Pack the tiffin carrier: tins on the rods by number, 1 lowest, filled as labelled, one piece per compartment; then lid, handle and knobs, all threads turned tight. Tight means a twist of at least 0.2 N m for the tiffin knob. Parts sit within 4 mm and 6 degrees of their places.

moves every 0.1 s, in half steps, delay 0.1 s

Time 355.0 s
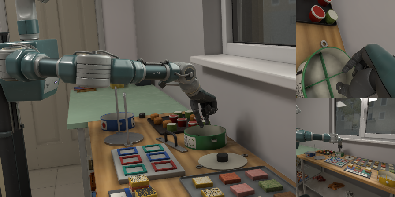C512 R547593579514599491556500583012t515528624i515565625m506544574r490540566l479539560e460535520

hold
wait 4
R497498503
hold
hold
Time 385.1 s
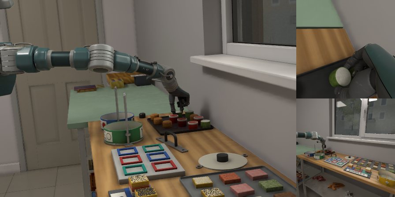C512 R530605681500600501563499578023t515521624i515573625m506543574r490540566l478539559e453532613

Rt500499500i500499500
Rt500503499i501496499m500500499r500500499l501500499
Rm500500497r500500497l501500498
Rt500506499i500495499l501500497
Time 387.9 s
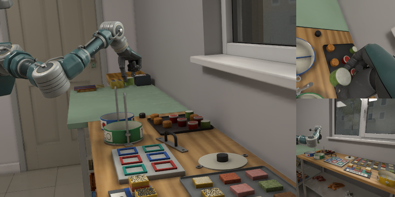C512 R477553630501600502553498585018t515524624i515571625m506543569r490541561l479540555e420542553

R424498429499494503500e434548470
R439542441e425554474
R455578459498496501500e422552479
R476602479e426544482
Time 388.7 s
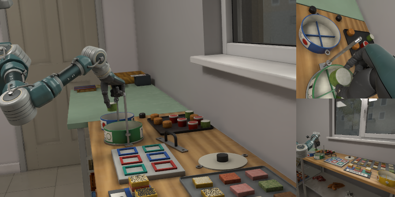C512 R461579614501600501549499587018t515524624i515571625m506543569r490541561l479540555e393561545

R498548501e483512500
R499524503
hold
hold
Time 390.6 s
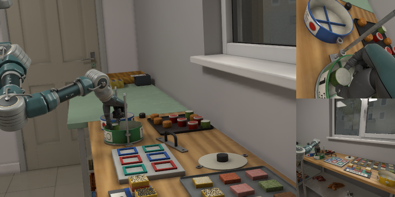C512 R462599614500600501549499587018t515524624i515571625m506543569r490541561l479540555e387565545

R498518501t501502500i501497500e501482491
Rt500501500i500499500
Rt500499500i500501500
Rt500499500i500502500
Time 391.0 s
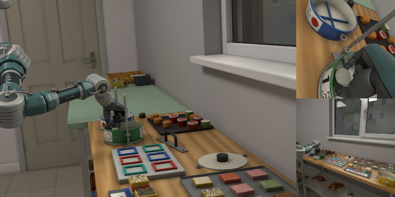C512 R462603614500600501549499587019t515523624i515571625m506543569r490541561l479540555e387562543

R499498503t500498500i500502500
Rt500497500i500503500
hold
Rt500497500m500500502r500500502l500500501
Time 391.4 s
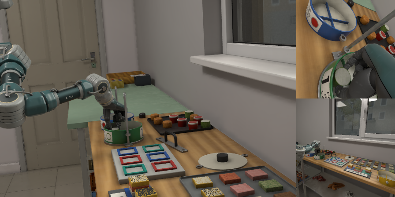C512 R462603614500600501549499587024t515521624i515574625m506543569r490541561l479540555e387562543

Rm500500504l500500502
Rt500498500m500500504r500499503
Ri500501500m500500503r500500502l500500502
Rm500500502r500500502
Rr500500502
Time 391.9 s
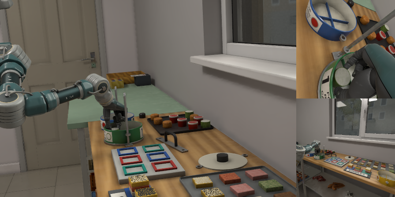C512 R462603614500600501549499587026t515518624i515576625m506543574r490541565l478540558e387562543

Rl500499501
hold
R499496503
R499480503l501500501
R499460503
R499430503e514486497
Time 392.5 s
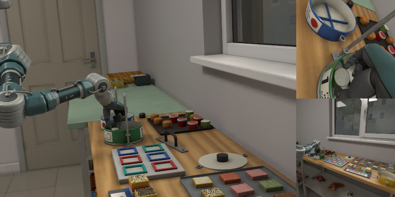C512 R462601614500600501549499587027t515518624i515576625m506543574r490540566l478539559e387562543

R501408504500502500500t500497500i500503500e523484500
R516400515500506500500e546476505
R534408530500510500500e567468510
R559440551500518500500e583462517
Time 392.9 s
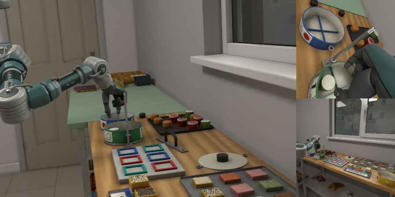C512 R463584615501600501550499586029t515516624i515578625m506543574r490540566l479539560e392558543

R579474565502524499500e590456525
R588496573501526497500e590454532
R589504572501528497500e588450539
R589506572501528496500e587448548
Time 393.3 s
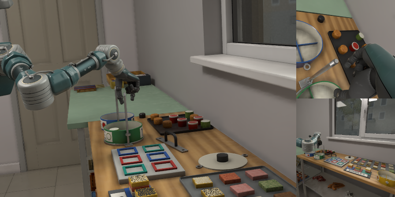C512 R480576630501600502565498576031t515515624i515579625m506543574r490540566l479539560e415546551

R588506573501528496500
R588506573501528496500
R588506573501528497500
R589506570503528497500
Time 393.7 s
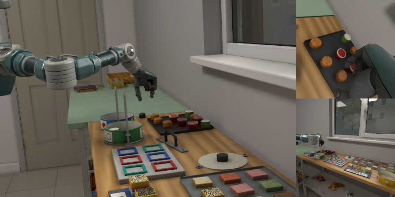C512 R499577645502600502579497562031t515515624i515579625m506543574r490540566l479539560e433532564

R589506570502528495500
R587506571501528496500
R587506571501528496500
R589506570501528496500
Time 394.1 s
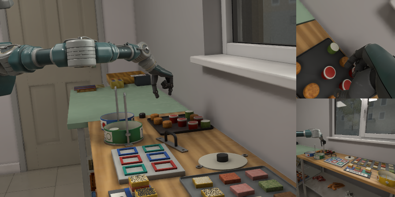C512 R518578661504600502589496545031t515515624i515579625m506543574r490540566l479539560e446520585

R588508568501528496500
R586516567501526497500
R579532561503524497500
R556560544501518496500
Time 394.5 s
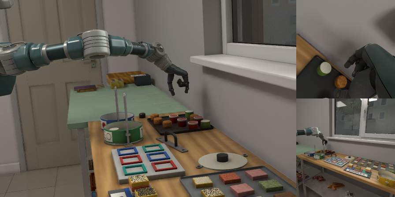C512 R534580674505600502596495529031t515515624i515579625m506543574r490540566l479539560e452518606

R531580523501512496500e505544579
R513572506
R501548497
R495524498
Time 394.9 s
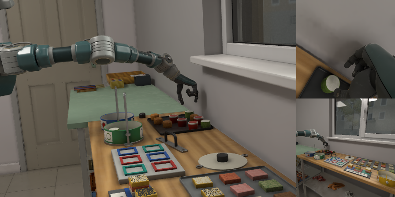C512 R543594681506600502598493520031t515515624i515579625m506543574r490540566l479539560e453526623

R495508498
hold
hold
hold
hold
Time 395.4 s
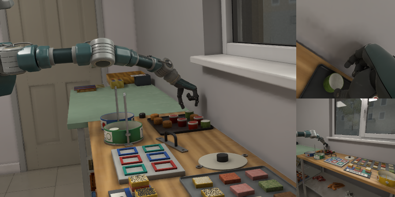C512 R543597681507600503598493520031t515515624i515579625m506543574r490540566l479539560e453527623

R494496496
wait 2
R494498500
hold
R494500500
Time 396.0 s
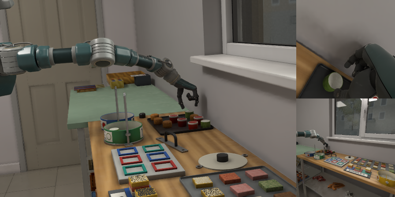C512 R543597680507600503598493520031t515515624i515579625m506543574r490540566l479539560e453527623

R494508500
R492516501t500503500i500497500
R492522503t501504500l500500499
R492524503t501505500i501496500m500500498r500500498l500500498
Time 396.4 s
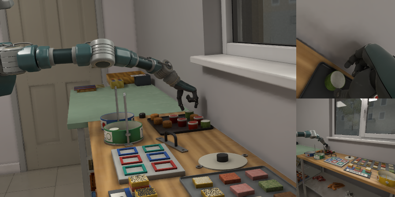C512 R543600680507600502598493520029t515517624i515577625m506543574r490540566l479539560e453528623

R494522500t500501500i500499500m500500501r499500500l500499500
R495518498t500504500i500496500m500500499r500500499l500500499
R495508498500500500500t500499500i500499500m500500501r500500501l500500501
R496502499
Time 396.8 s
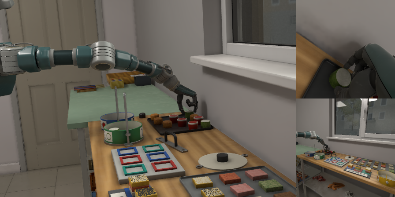C512 R542605681507600502598493520023t515521624i515574625m506543573r490540565l479539559e453531624

Ri500501500
Rt500503500i500497500
Rt500505500i500495500
hold
